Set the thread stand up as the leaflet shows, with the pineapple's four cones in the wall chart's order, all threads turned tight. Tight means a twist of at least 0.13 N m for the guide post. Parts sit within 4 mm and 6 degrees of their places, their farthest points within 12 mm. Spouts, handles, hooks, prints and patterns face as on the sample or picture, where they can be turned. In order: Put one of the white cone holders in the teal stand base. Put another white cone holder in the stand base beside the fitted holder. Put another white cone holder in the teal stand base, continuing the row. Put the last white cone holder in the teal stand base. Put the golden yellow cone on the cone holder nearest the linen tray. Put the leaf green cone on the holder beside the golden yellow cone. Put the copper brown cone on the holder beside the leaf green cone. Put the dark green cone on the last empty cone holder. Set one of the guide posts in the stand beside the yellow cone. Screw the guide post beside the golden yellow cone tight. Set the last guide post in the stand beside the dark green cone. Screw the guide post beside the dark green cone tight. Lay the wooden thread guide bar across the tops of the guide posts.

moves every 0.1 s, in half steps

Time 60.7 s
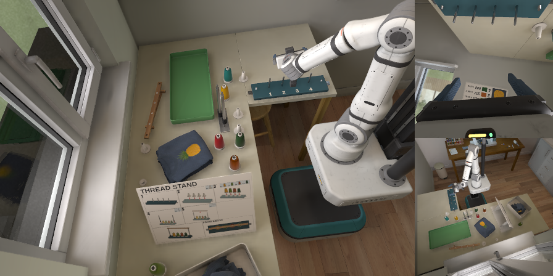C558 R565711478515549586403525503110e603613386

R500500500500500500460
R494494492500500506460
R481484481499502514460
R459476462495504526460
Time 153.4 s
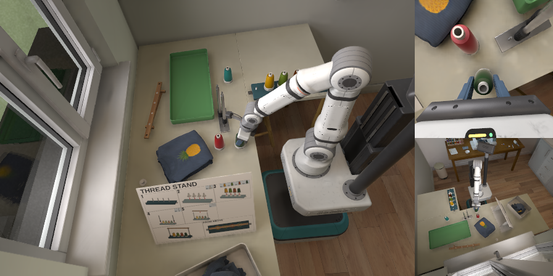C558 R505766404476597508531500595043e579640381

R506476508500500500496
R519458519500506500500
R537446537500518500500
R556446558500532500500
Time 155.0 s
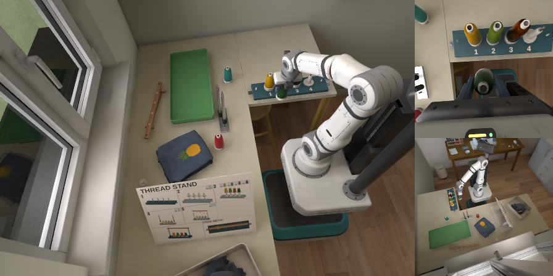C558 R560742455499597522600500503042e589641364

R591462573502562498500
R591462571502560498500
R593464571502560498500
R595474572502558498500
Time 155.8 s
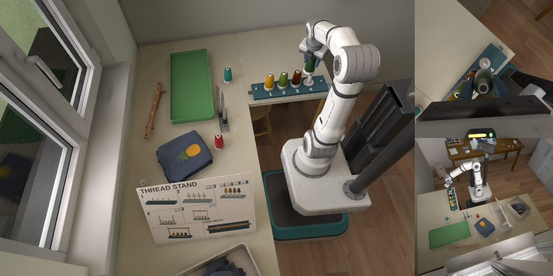C558 R596735483516597517574500433042e584640387

R533538533502522498500
R517530517500514498500
R508520508500508498500
R504512504500504500500
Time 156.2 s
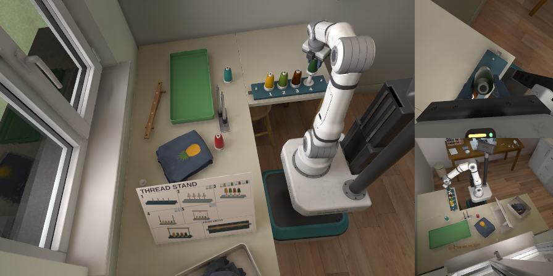C558 R601741487519597515566499425042e584641396

hold
R500502502500502500500
hold
R500500500
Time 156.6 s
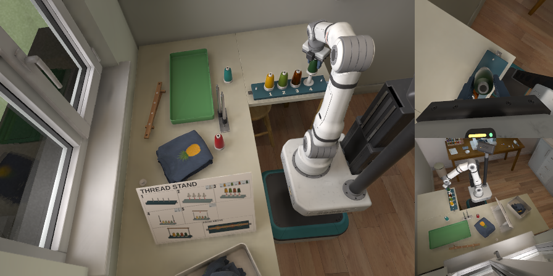C558 R601742488519597515565499424042e584641396

hold
hold
R500516500502500500500
R500532500504500500500
R500552500
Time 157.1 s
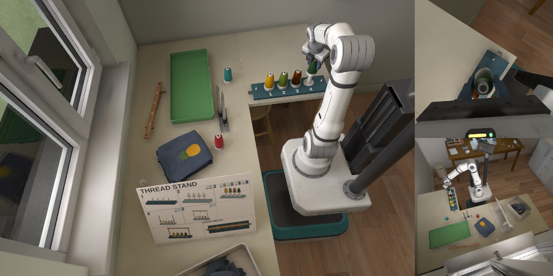C558 R601745488519597516565500424042e585641397

R500560500
R500564500
R500558500
R500542500
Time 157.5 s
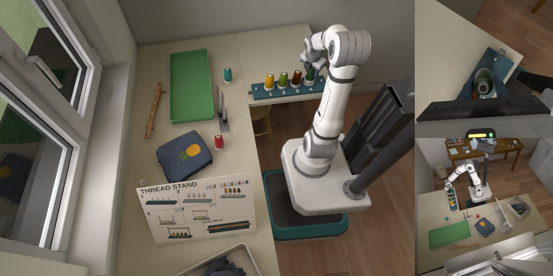C558 R601757488520597517565500424042e585643404

R500526500
R500512498
hold
hold
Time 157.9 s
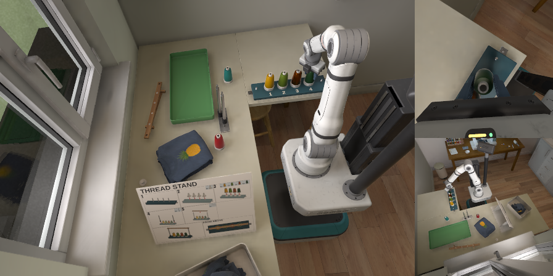C558 R601760488520597517565500424042e585643406

R500500500
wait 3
R500500500500500500516
hold
hold
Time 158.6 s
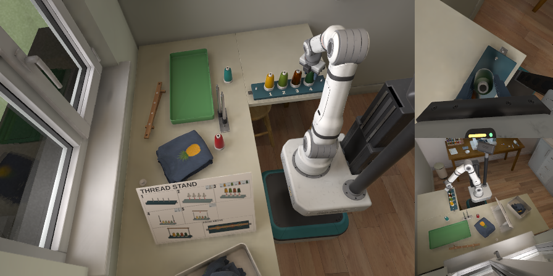C558 R601760488520597517565500424049e585643406

hold
hold
hold
R500492500
R498474498
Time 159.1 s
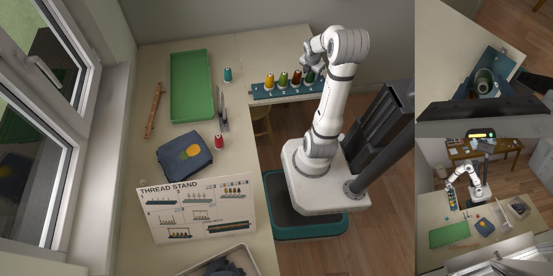C558 R601760488520597517565500424058e585643406

R492454496500498500500
R486432491500496500500
R471424483500488500500
R445428472500476500500
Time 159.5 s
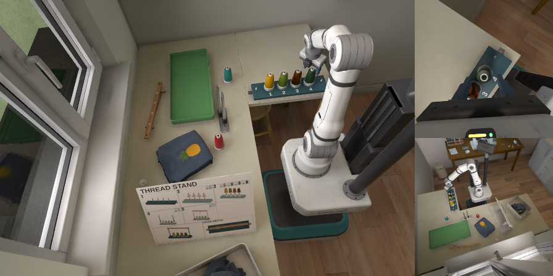C558 R598748486519597518567500426058e584641397

R421442463500468500500
R408454459500462500500
R408462457500460500500
R408468457500458500500
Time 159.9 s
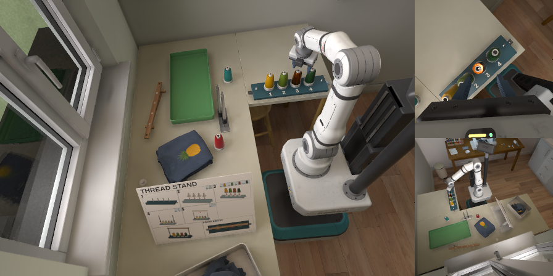C558 R581738478514596523584500445058e583640382

R410470457500458502500
R412472459500458502500
R414474461500460502500
R417476463500460500500
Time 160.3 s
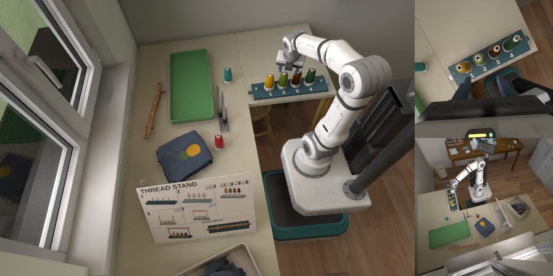C558 R563732470507596526596501471058e586640372

R419476463500458500500
R419474463500458500500
R419474463500458502500
R419474463502458502500
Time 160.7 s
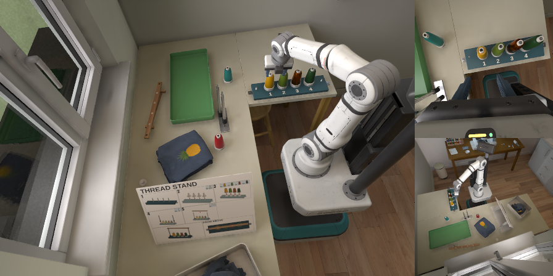C558 R547726462500596528600501500058e589641368

R419476463502460502500
R418476461500460500500
R417476463500460500500
R414474461502458502500
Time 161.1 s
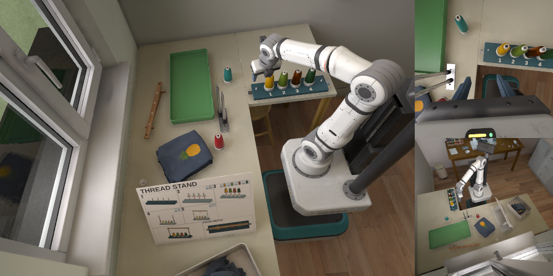C558 R531721455492596528596500528058e592641368

R414472459502458502500
R412472459500458502500
R408474457500460500500
R404474456502460502500
